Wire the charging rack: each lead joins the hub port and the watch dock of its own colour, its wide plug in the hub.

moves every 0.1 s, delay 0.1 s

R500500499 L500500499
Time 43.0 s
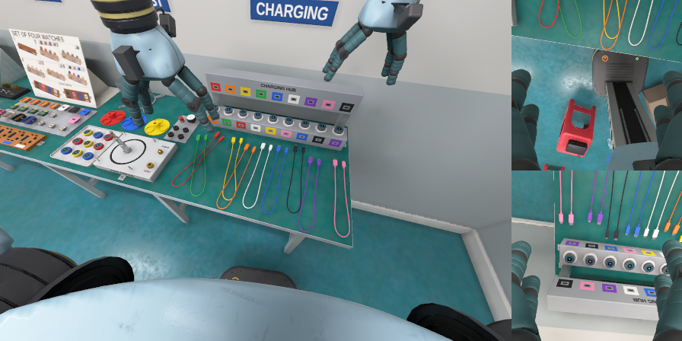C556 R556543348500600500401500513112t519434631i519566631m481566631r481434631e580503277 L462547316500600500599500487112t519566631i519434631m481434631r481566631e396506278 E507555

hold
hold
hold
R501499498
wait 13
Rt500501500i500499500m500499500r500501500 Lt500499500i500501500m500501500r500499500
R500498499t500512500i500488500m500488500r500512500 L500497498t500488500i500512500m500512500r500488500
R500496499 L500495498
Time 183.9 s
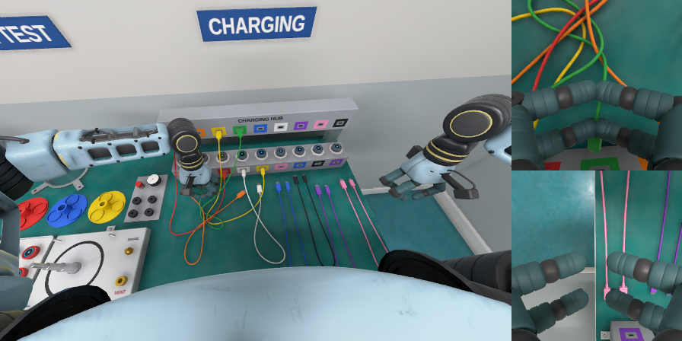C558 R593599296502598480400500490014t519485609i519515609m481515609r481485609e624545237 L455624309497597477400497498000t519505610i519494610m481494609r481505609e393550283 E494557

L499502500
hold
hold
hold
hold
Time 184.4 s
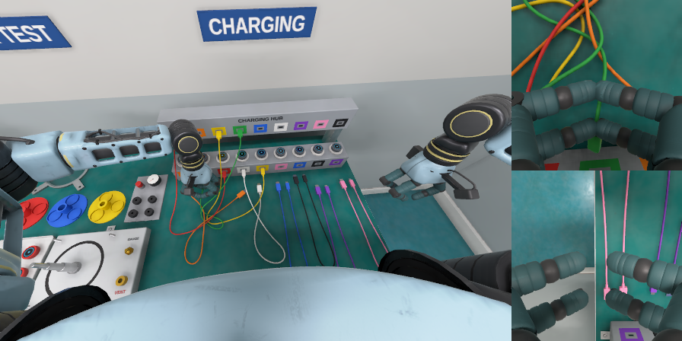C558 R593599296502598480400500490014t519485609i519515609m481515609r481485609e624545237 L455625309497597478400497498000t519505610i519494610m481494609r481505609e393550283 E494557

hold
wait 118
L501503491499497499500
L502507483499494498500
L502510477498492498500
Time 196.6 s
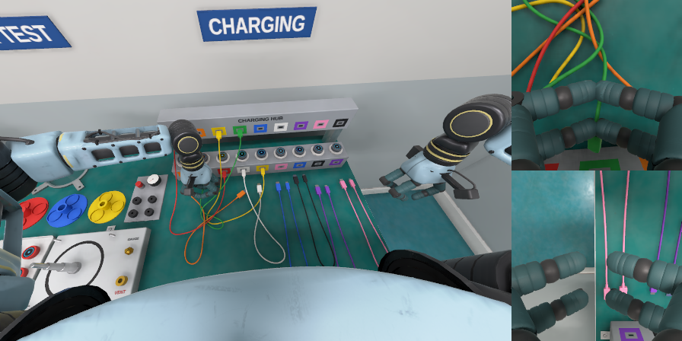C558 R593599296502598480400500490014t519485609i519515609m481515609r481485609e624545237 L455626308498597477400497497000t519505610i519494610m481494609r481505609e392551282 E494557

L502512477499491497500
L501514483499493498500
L500515491
L499514498
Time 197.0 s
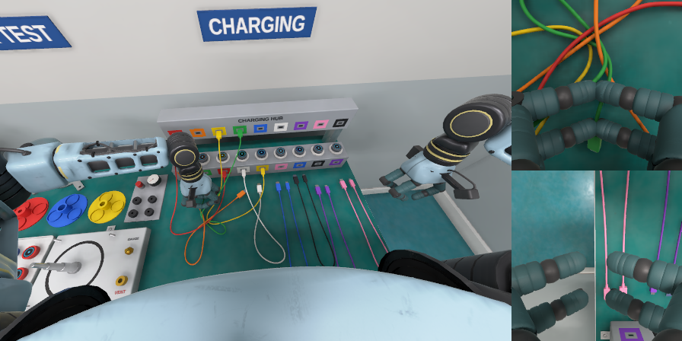C558 R593599296502598480400500490014t519485609i519515609m481515609r481485609e625545238 L456630301503597476401500487000t519505610i519494610m481494609r481505609e390554280 E494557

L499512502
L499508503
hold
hold
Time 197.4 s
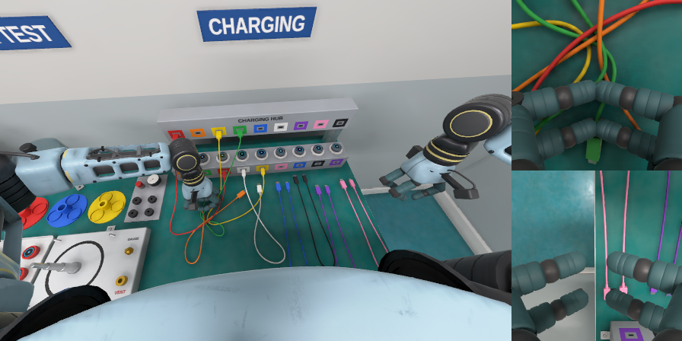C558 R593599296502598480400500490014t519485609i519515609m481515609r481485609e624545237 L456634302503597476401500487000t519505610i519494610m481494609r481505609e391555280 E494557

hold
hold
hold
hold
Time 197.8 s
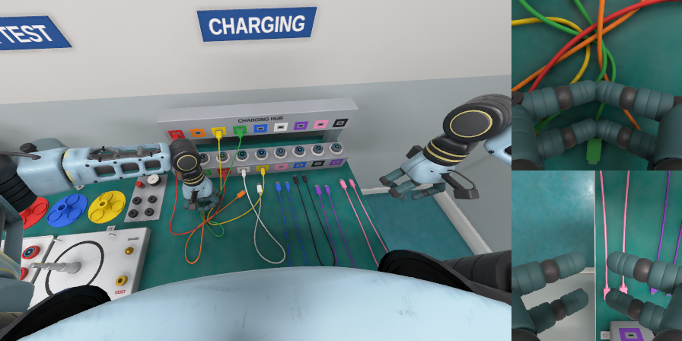C558 R593599296502598480400500490014t519485609i519515609m481515609r481485609e625545238 L456634302503597476401500487000t519505610i519494610m481494609r481505609e391555280 E494557

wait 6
Lt500497497i500505496m500504497r500496497
L500501499t500501499i500501498m500500499r500500499
L500501500500501500500t500505499i500497499m500497500r500504500
L499501501500502500500t500505499i500496499m500496500r500505500
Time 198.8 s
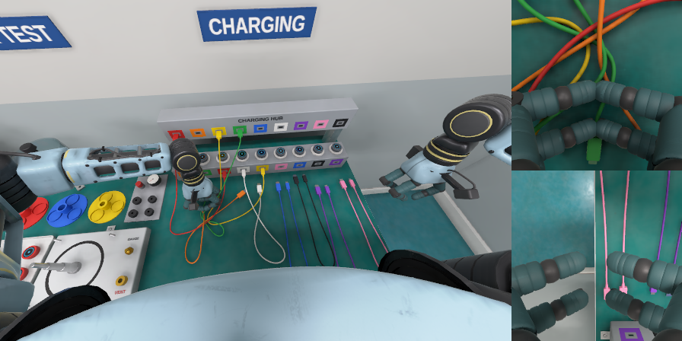C558 R593599296502598480400500490014t519485609i519515609m481515609r481485609e625545238 L456634302503597476401500487000t519506610i519493610m481494609r481506609e391555280 E494557

L499501502500503500500i500496499m500495500r500505500
L499501502t500502500m500497500r500504501
Li500499500
L500500500500501500500r500502501
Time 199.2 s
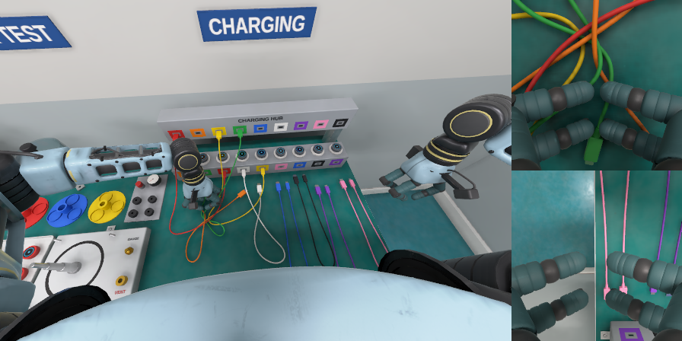C558 R593599296502598480400500490014t519485609i519515609m481515609r481485609e625545238 L456634303503597476401500489005t519510609i519490609m481490609r481511609e391555281 E494557

Lm500500501r500502501e501496502
L499500500
hold
hold
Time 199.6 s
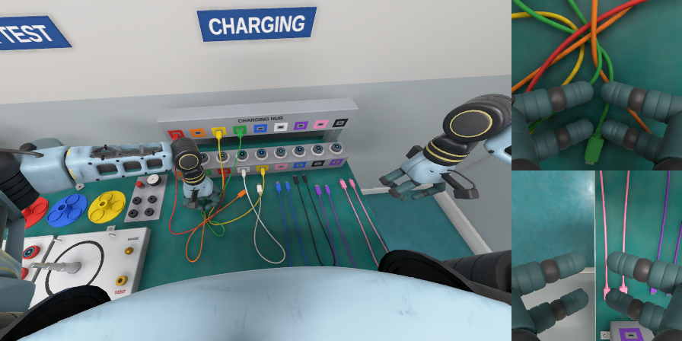C558 R593599296502598480400500490014t519485609i519515609m481515609r481485609e624545238 L456634303502597476400500490005t519511609i519490609m481490609r481512609e392554281 E494557

hold
L499499501r500500501
L498499502
hold
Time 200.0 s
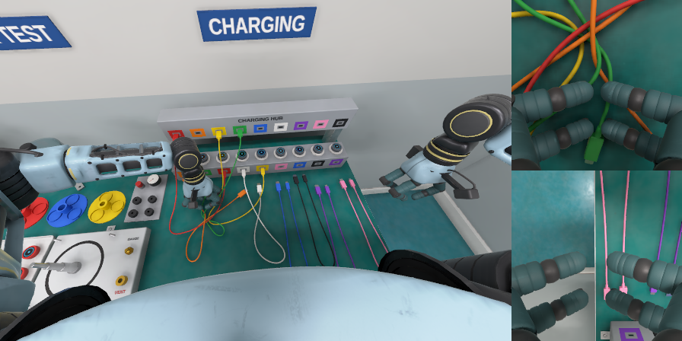C558 R593599296502598480400500490014t519485609i519515609m481515609r481485609e624545238 L456634304502597476400500490005t519511609i519490609m481490609r481512609e392554282 E494557

L499499501
Lr500499500
hold
hold
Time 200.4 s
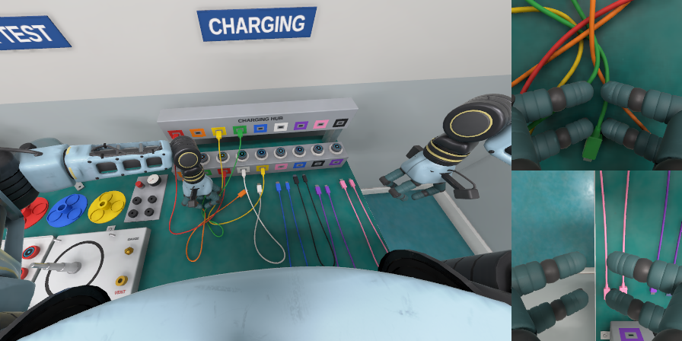C558 R593599296502598480400500490014t519485609i519515609m481515609r481485609e625545237 L455634304502597476400500490005t519511609i519490609m481489609r481511610e392554281 E494557

hold
L499498499500504500500
L498496499500507500500
L498494499500509500500
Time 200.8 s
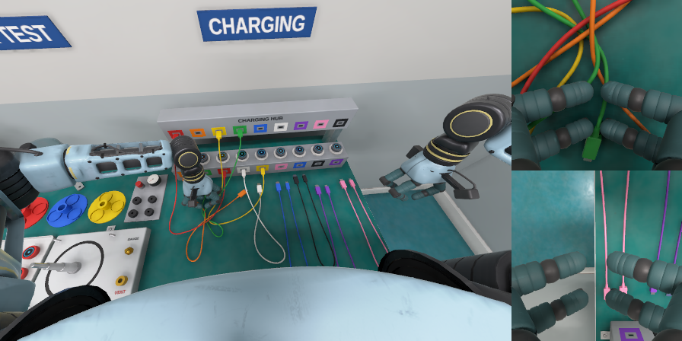C558 R593599296502598480400500490014t519485609i519515609m481515609r481485609e625545237 L455634304502597476400500492005t519511609i519490609m481489609r481511609e392554282 E494557

L498494499500509500500
L498495499500507500500
hold
L499499499
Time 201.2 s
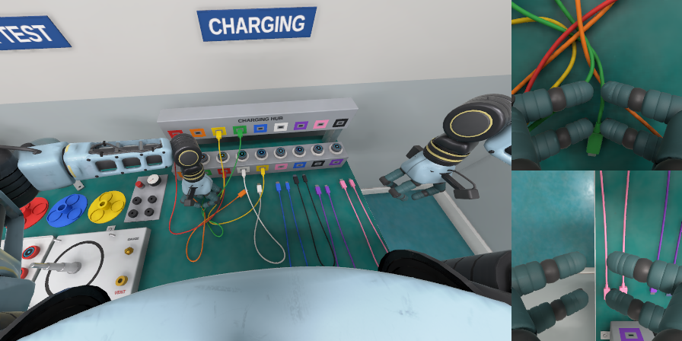C558 R593599296502598480400500490014t519485609i519515609m481515609r481485609e624545237 L455632304499597475400500502005t519511609i519490609m481489609r481511609e392553282 E494557

Lt500495500i500505500m500505500r500495500
hold
Lt500495500i500505500m500505500r500495500
Lt500495500i500505500m500505500r500495500
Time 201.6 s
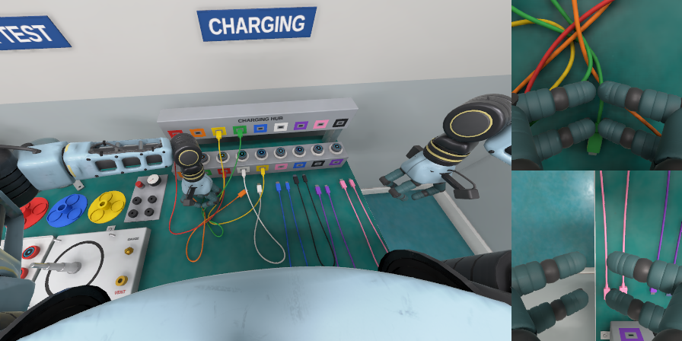C558 R593599296502598480400500490014t519485609i519515609m481515609r481485609e625545237 L455632304499597475400500503000t519507609i519493609m481493610r481507610e392553282 E494557

Lt500495500i500505500m500506500r500494500
Lt500494499i500506499m500506499r500494499
Lt500498498i500503497m500503497r500497497
Lt500494494i500509492m500509492r500491492
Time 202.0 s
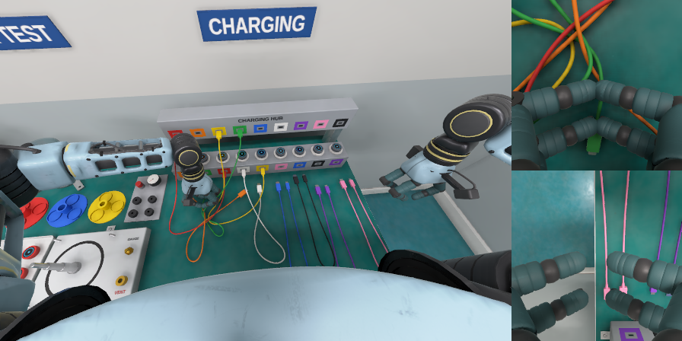C558 R593599296502598480400500490014t519485609i519515609m481515609r481485609e625545237 L455632304499597475400500503000t519505611i519493612m481494612r481506612e392553282 E494557

Lt500489490i500517485m500516485r500484485
Lt500485486i500522478m500522477r500478477
Lt500485486i500522477m500522476r500478476
Lt500485486
